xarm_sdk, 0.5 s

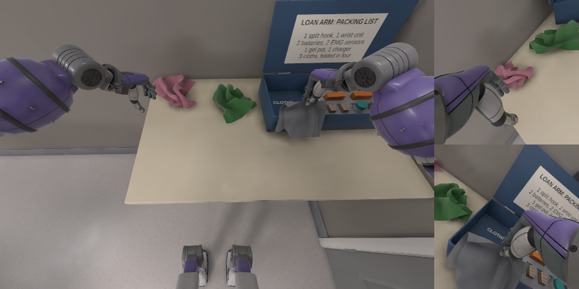R 550 -295 896, 4 1 -100, 100 4 4, 1, tips 13 36 126, 20 50 125, 4 53 126, -13 47 122. L 564 240 871, 0 0 -100, -94 34 0, 50, tips 15 -14 124, 21 -79 126, 4 -80 126, -12 -80 122. Base. Head 0 60. Camera 156 0 1285, 50 0 -87, 0 -100 0
right.set_servo_cartesian([550.0, -294.6, 895.8, 177.8, -0.4, 92.2])
right.set_gripper_position(5)
right.move_thumb(13.5, 35.8, 125.8)
right.move_index(20.2, 50.1, 125.4)
right.move_middle(3.9, 52.7, 126.3)
right.move_ring(-12.6, 47.1, 121.9)
left.set_servo_cartesian([564.1, 240.2, 870.7, -179.9, 0.1, -109.9])
left.set_gripper_position(442)
left.move_thumb(15.0, -14.2, 124.2)
left.move_index(20.6, -78.8, 125.7)
left.move_middle(3.9, -79.6, 125.5)
left.move_ring(-12.3, -79.6, 121.6)
base.move(0.0, 0.0, 0.0)
head.move(-0.1, 60.1)

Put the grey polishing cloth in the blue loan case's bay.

right.set_servo_cartesian([582.7, -294.8, 864.6, 179.5, 0.0, 92.0])
right.set_gripper_position(0)
right.move_thumb(17.2, 60.7, 116.9)
right.move_index(19.7, 39.5, 120.6)
right.move_middle(4.8, 45.0, 123.0)
right.move_ring(-12.6, 46.9, 121.8)
left.set_servo_cartesian([564.1, 240.2, 870.6, -179.9, 0.1, -110.0])
left.set_gripper_position(444)
left.move_thumb(15.1, -14.0, 124.6)
left.move_index(20.5, -78.9, 125.7)
left.move_middle(3.9, -79.7, 125.5)
left.move_ring(-12.3, -79.8, 121.6)
